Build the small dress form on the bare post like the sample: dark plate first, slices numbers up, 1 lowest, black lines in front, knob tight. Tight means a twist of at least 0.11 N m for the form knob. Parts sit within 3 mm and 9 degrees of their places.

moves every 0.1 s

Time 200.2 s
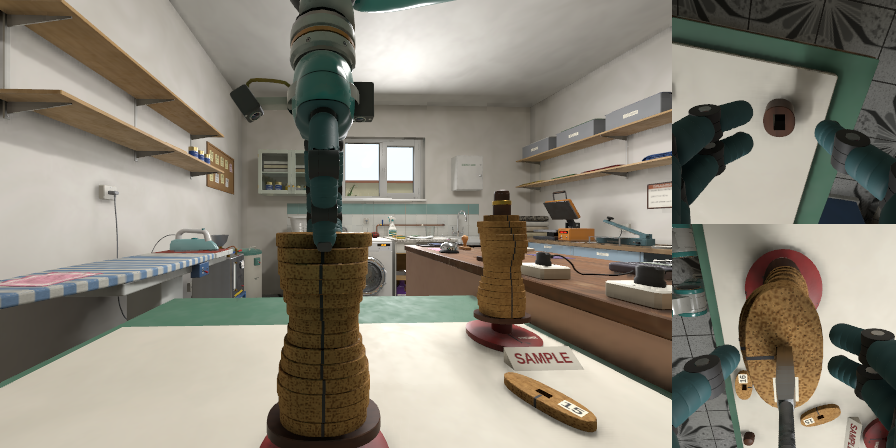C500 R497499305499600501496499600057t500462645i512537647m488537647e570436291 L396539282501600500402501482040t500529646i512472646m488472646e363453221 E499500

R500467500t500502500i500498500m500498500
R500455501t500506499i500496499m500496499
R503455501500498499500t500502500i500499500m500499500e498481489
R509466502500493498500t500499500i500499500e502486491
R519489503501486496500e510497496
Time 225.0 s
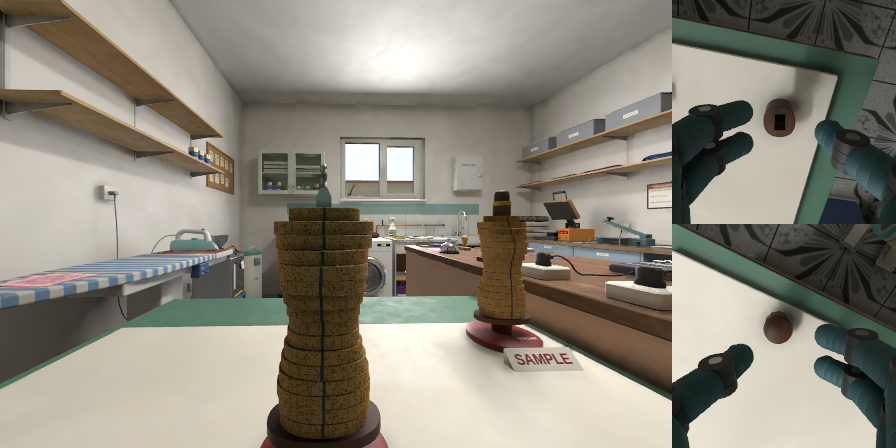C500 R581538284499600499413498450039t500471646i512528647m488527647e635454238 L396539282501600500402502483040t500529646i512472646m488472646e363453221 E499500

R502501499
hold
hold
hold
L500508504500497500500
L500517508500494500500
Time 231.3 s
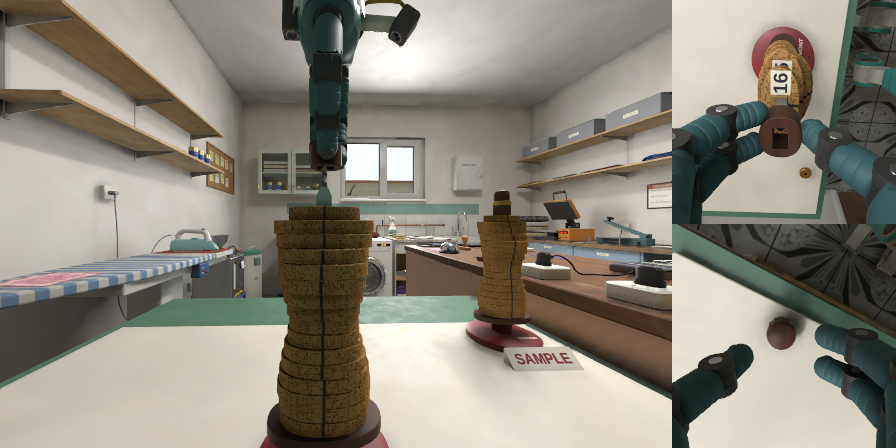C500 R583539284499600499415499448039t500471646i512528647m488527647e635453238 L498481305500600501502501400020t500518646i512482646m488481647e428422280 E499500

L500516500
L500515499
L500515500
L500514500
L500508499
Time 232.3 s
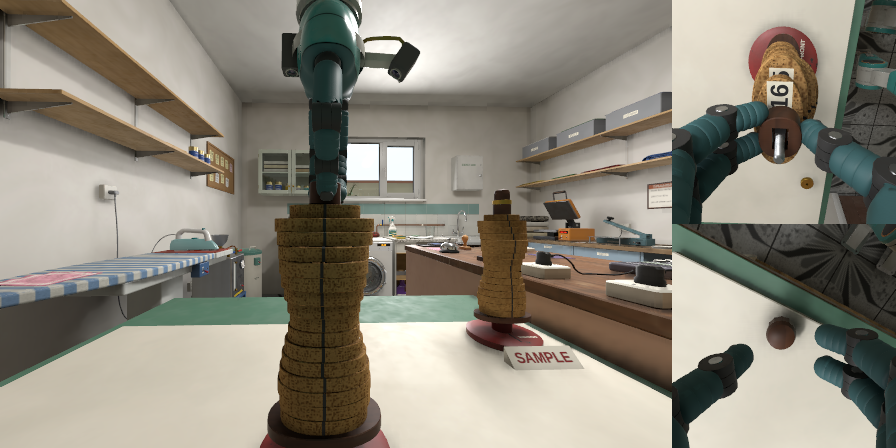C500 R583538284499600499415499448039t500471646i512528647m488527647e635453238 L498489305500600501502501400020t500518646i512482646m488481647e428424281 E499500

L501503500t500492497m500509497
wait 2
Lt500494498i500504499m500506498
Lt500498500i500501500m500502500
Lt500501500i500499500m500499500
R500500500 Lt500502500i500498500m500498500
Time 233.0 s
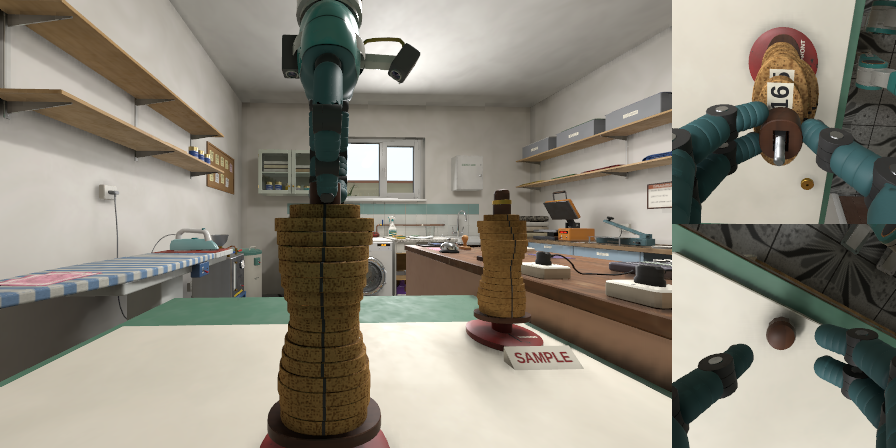C500 R583538284499600499415499448039t500471646i512528647m488527647e635453238 L499489305500600501502501400021t500519646i512482646m488480647e428424281 E499500

Lt500503500i500496500m500497500
Lt500504500i500495500m500496500
Lt500505500m500496500
Lm500499500
hold
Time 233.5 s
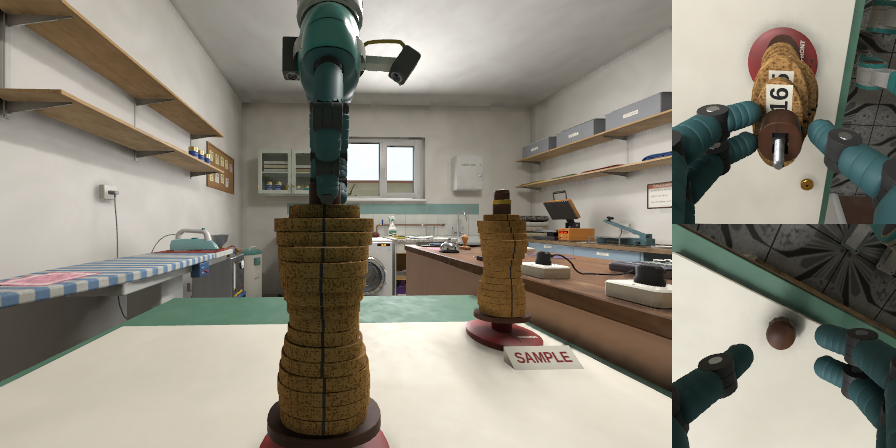C500 R583538284499600499415499448039t500471646i512528647m488527647e635453238 L499490305500600501502501400032t500525646i512477646m488475647e428424282 E499500

Li500499501
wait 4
L500498500
L500491500
L500482500
L500473500
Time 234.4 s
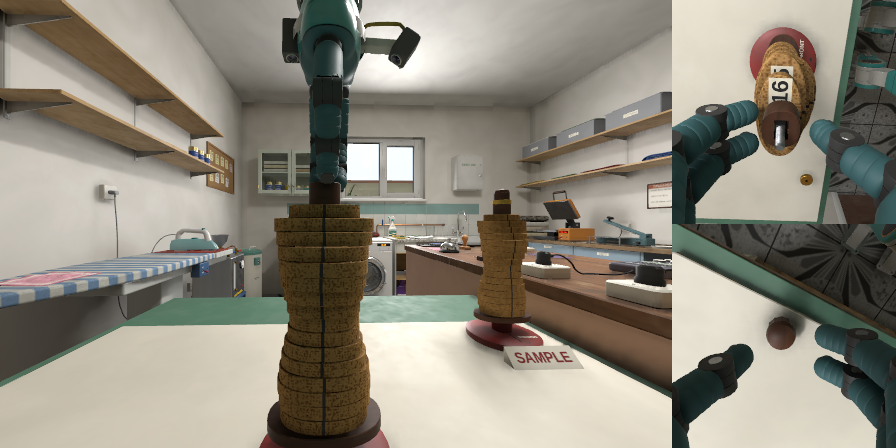C500 R583538284499600499415499448039t500471646i512528647m488527647e635453238 L499484305500600501502501400033t500526646i512476647m488476647e428423281 E499500

L500467500e503487491
L500470500
L500477500
L500488501
hold
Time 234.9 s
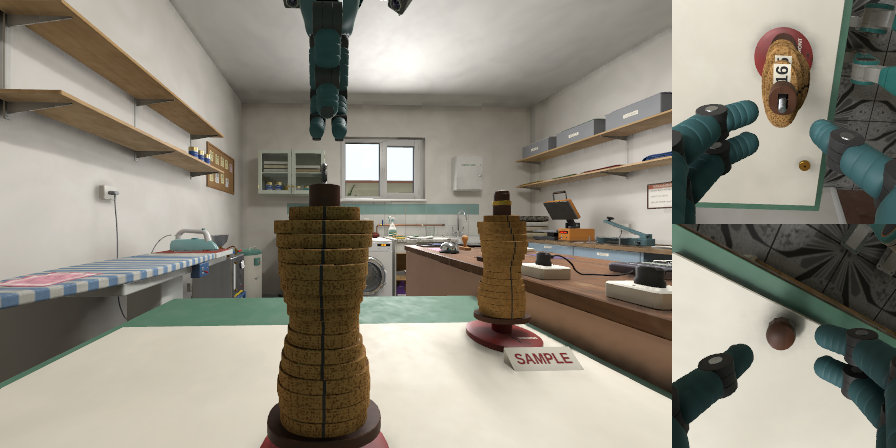C500 R583539284499600499415498448039t500471646i512528647m488527647e635454238 L498472305500600501502501400033t500526646i512476647m488476647e429419277 E499500

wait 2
Lt500502501i500498501m500497501
Lt500514503i500486503m500485503
Lt500532504i500473503m500473503
Lt500540500i500459500m500460500
Lt500532497i500464497m500464497
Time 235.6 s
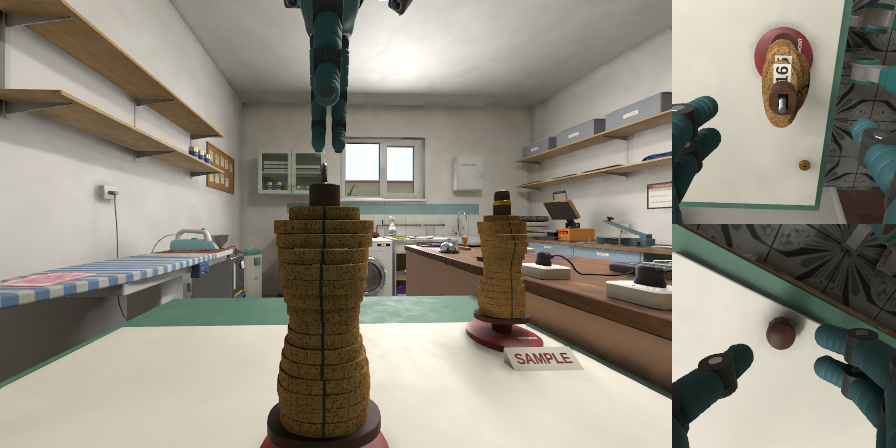C500 R583539284499600499415499448039t500471646i512528647m488527647e635454238 L499472305500600501502501400103t500561649i512441651m488442650e429419277 E499500

Lt500518496i500477496
Lt500511497
hold
hold
L488509503500507500500t500491500i500508500m500508500
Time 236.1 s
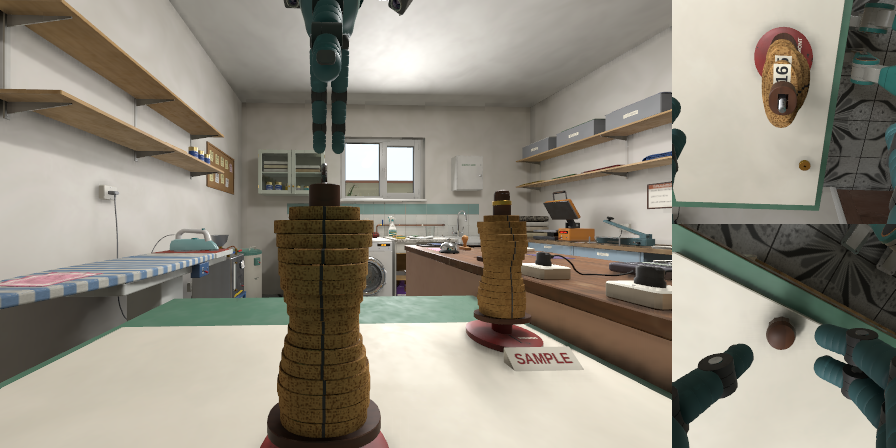C500 R583539284499600499415499448039t500471646i512528647m488527647e635454238 L498473305500600501501501400126t500576646i512427647m488427647e429419277 E499500

L475520507500515500500t500487500i500512500m500512500
L464529509500521500500i500510499m500510499
L458534508500526500500t500492499i500509499m500509499e461521501
L456537504499527500500t500493499i500510499m500510499e460522498
L456538501499527500500t500494500i500511500m500511500e459524495
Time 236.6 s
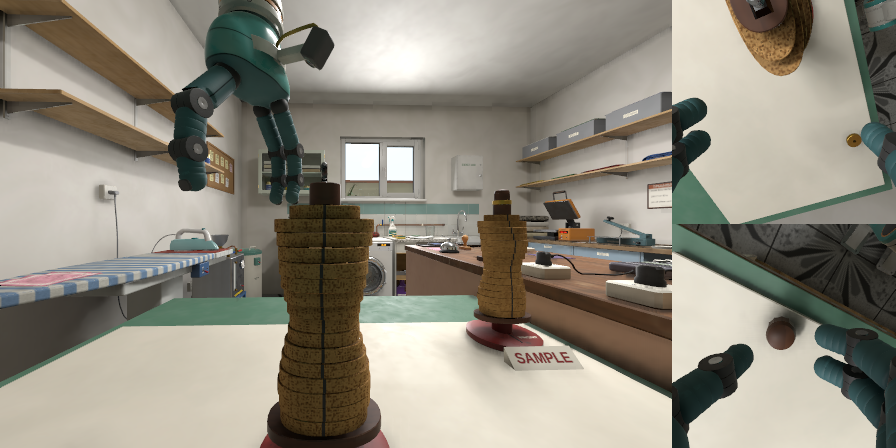C500 R583539284499600499415499448039t500471646i512528647m488527647e635454238 L477490308500600501458501409097t500559645i512445647m488445646e411429279 E499500

L457538497500527500500t500493500i500512500m500512500e458524491
L457540493499527500500t500493500i500512496m500512496e460524488
L458539490499526500500t500492500i500512492m500512492e463521484
L458540487499526500500t500492500i500513485m500514485
L460538483500525500500t500492497i500510488m500510488
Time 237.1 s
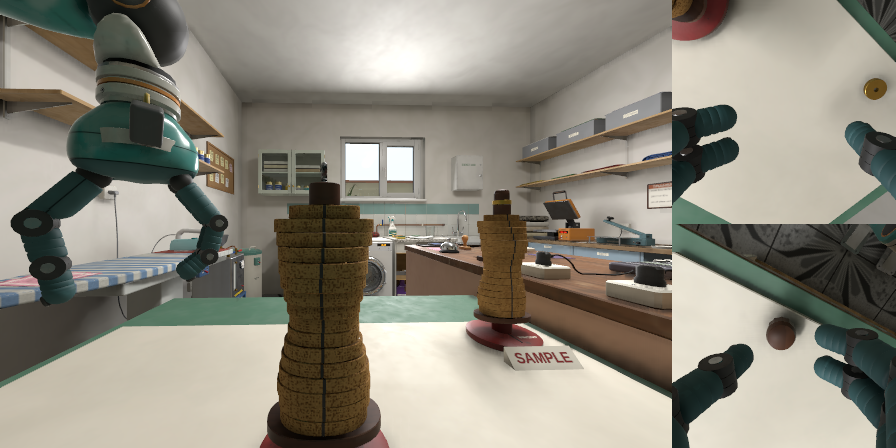C500 R583539284499600499415498448039t500471646i512528647m488527647e635453238 L453512303501600501419501441064t500548645i512466635m488467635e389441271 E499500

L461538480500524500500t500491493i500504493m500503493
L462538477500524499500t500491490i500502498m500502498
L463537475500524499500t500488487i500501499m500501499
L464536473499523500500t500492497
L466535473499521500500t500502502
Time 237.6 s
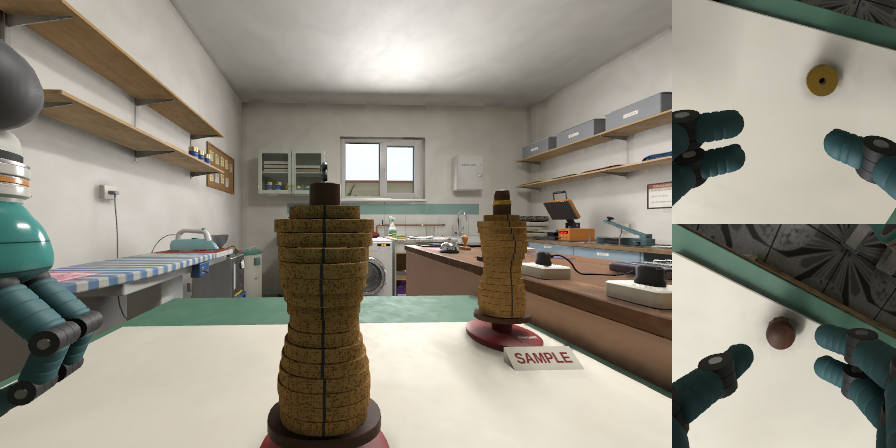C500 R583539284499600499415498448039t500471646i512528647m488527647e635453238 L433533290501600500402501482046t500532634i512470631m488470631e373452255 E499500

L472530476500518500500t500501498
L480522480500514500500t500498494
L489512489500507500500t500499498i500502500m500502500
Lt500498500i500503499m500503499
Lt500501500i500501500m500501500
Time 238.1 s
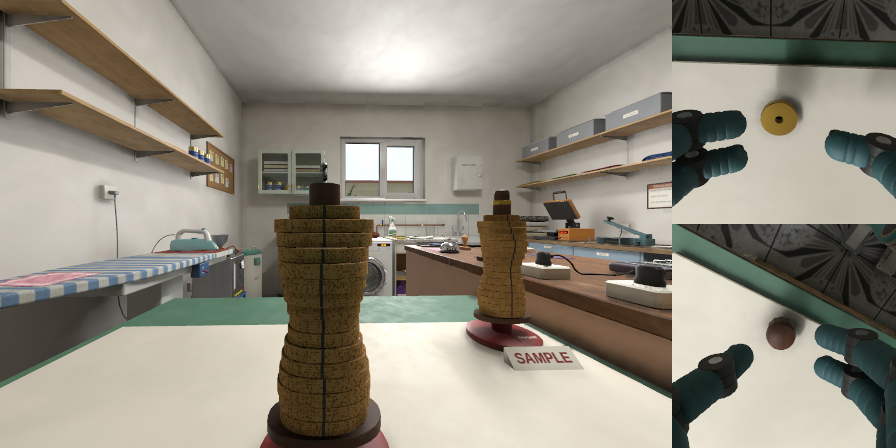C500 R583539284499600499415499448039t500471646i512528647m488527647e635453238 L425541284501600500400501498044t500532632i512471630m488472630e367455245 E499500

Lt500498498i500501500m500501500
L500501500t500499498i500498500m500498500
L501511502
L501521505e506504515
L501527506
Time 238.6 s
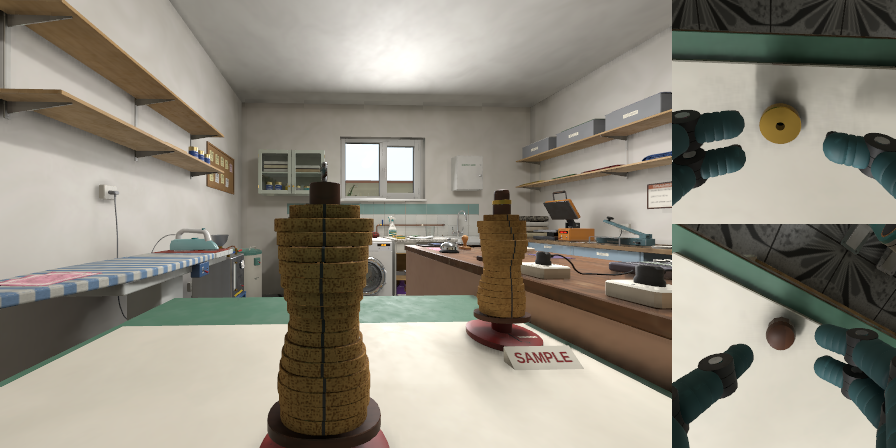C500 R583538284499600499415499448039t500471646i512528647m488527647e635453238 L426547285501600500400501498045t500531630i512470630m488470630e368455248 E499500

L501527506
L500521502
L500512500
L500505500
L500502500
Li500500501m500500501
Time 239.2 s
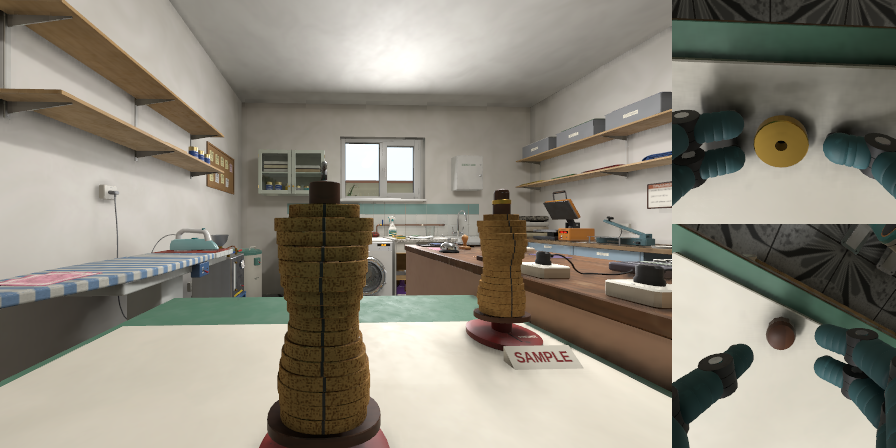C500 R583538284499600499415499448039t500471646i512528647m488527647e635453238 L426555286501600500400501498045t500532629i512470630m488470630e370459253 E499500

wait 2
L500502500
L499503500t500499501
hold
Lm500500502
hold
L500504500i500500501
hold
Lt500494501i500504501m500504501
Lt500494500i500505500m500505500
L499504500i500505500
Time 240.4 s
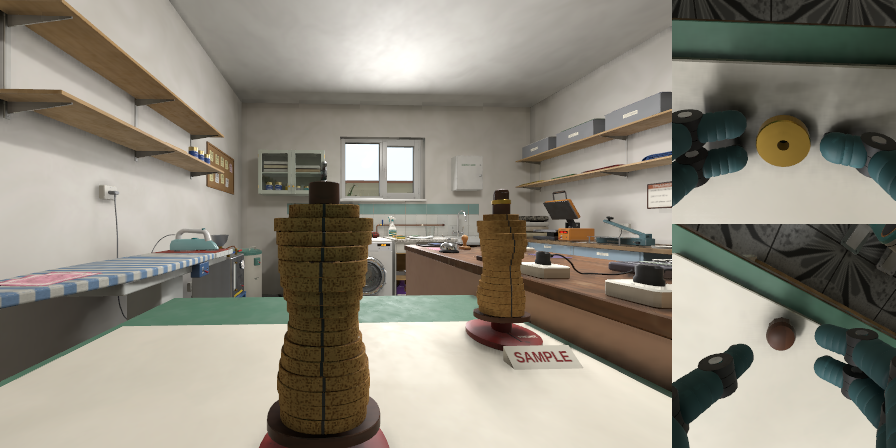C500 R583538284499600499415498448039t500471646i512528647m488527647e635453238 L426554286501600501400501498040t500529630i512472631m488472631e369459253 E499500

Lt500496500i500505500m500505500
Li500505500m500505500
Li500505500
Lt500503500i500505500m500505500
Li500505501
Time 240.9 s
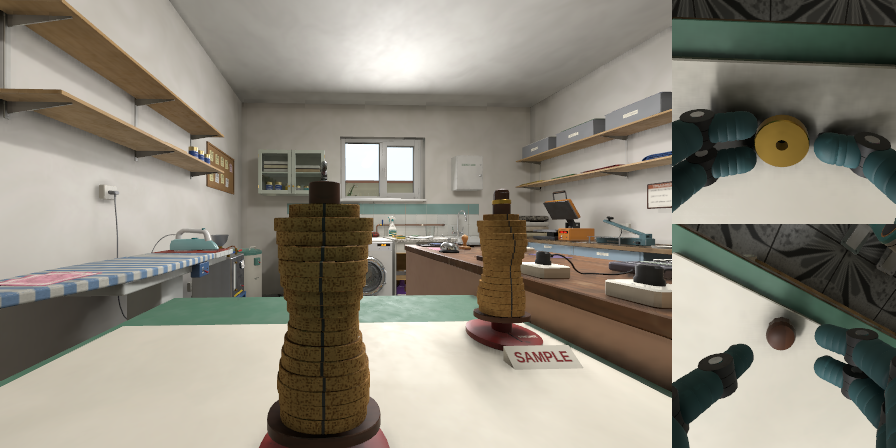C500 R583538284499600499415499448039t500471646i512528647m488527647e635453238 L426555286501600501400501498032t500526629i512478630m488477630e370459253 E499500

Li500504501m500504501
Li500504501m500504501
Lt500501501i500505501m500504501
Lm500505500
Li500505500
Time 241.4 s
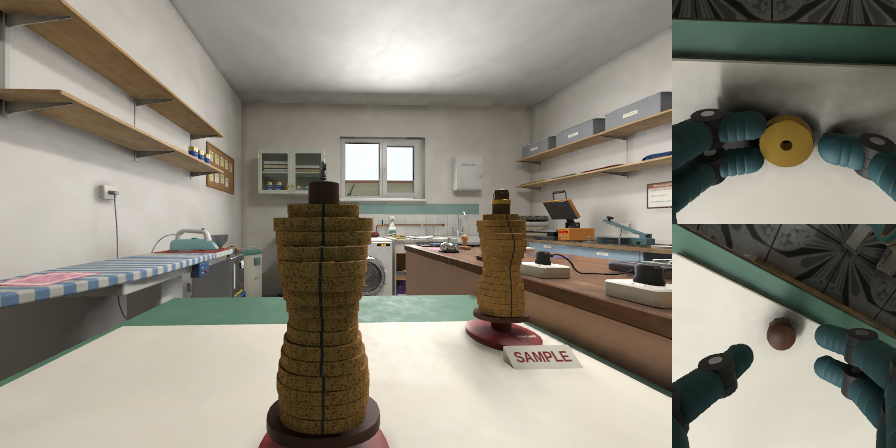C500 R583538284499600499415498448039t500471646i512528647m488527647e635453238 L426555286502600501400502498030t500528629i512482630m488482630e370459253 E499500

Li500505500m500505500
Li500505500
Li500505501m500504501
Lt500496500i500500501m500500501
Lt500494499i500501499m500501499
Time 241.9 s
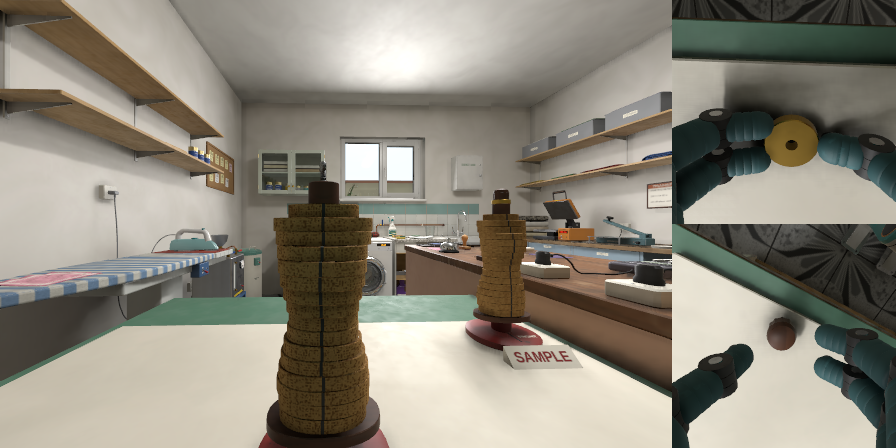C500 R583538284499600499415498448039t500471646i512528647m488527647e635453238 L426554286502600501400502498025t500527629i512485631m488485630e370459253 E499500

Lt500492498i500502498m500502498
Li500504498m500504498
Lt500493499i500506498m500505498
Lt500494499
hold
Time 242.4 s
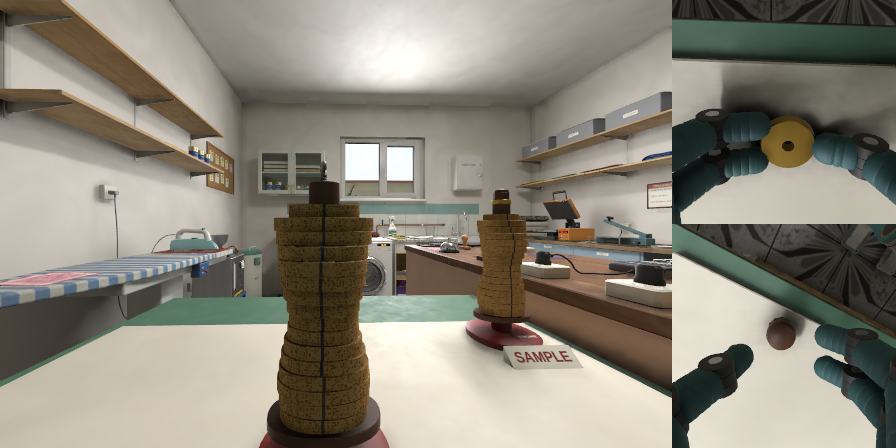C500 R583538284499600499415499448039t500471646i512528647m488527647e635453238 L426555286501600501400501498024t500525628i512484630m488484630e370459253 E499500

hold
L499499500
L499495500
L499492500t500495499i500505498m500505499
L500488500t500496499
L503477500
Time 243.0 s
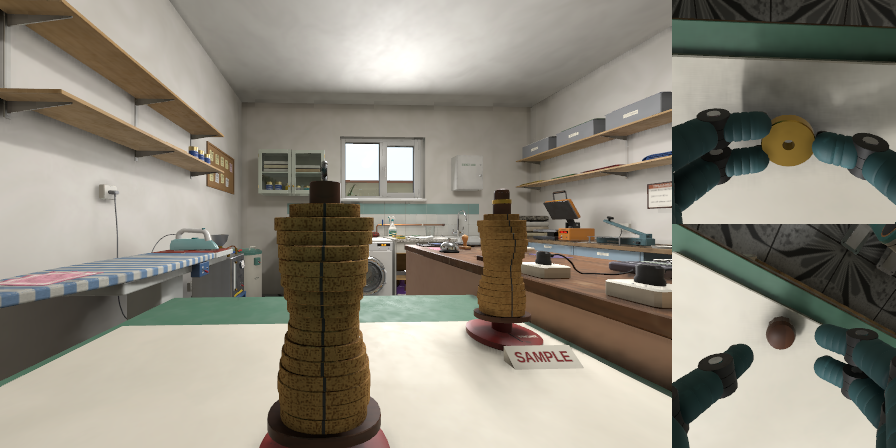C500 R583538284499600499415499448039t500471646i512528647m488527647e635453238 L426551286501600500400501498024t500525629i512485631m488484631e369457252 E499500

L507464502
L512454504m500504498
L516449505
L519447505t500494498m500505498e509480505
L521448506i500505498e511480509
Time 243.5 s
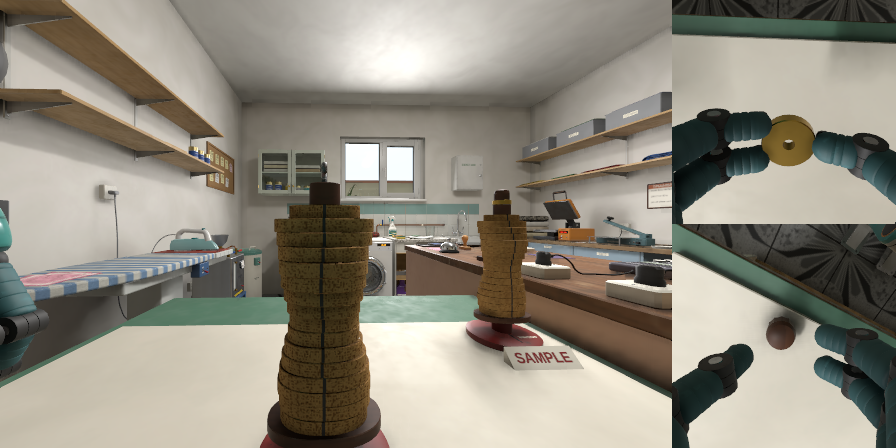C500 R583538284499600499415499448039t500471646i512528647m488527647e635454238 L434524288501600501400501498024t500525630i512485631m488484631e371450250 E499500

L523449507
L526451507
L529451509m500506497
L532454510
L535457510500500501500m500505498
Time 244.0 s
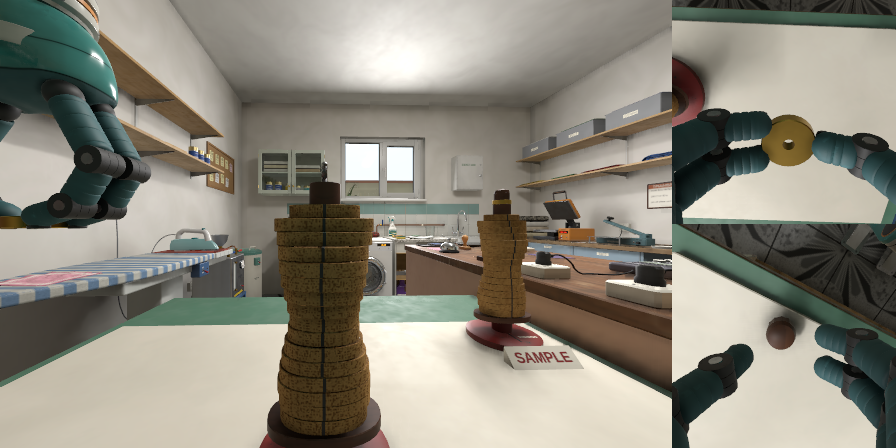C500 R583538284499600499415499448039t500471646i512528647m488527647e635453238 L448499292502600500400502498024t500525630i512485631m488484631e380440259 E499500

L538460511t500495498i500504498m500504498e532476524
L541463512e536476523
L544467512e540480524
L548473513e544483524
L550476514e548484522
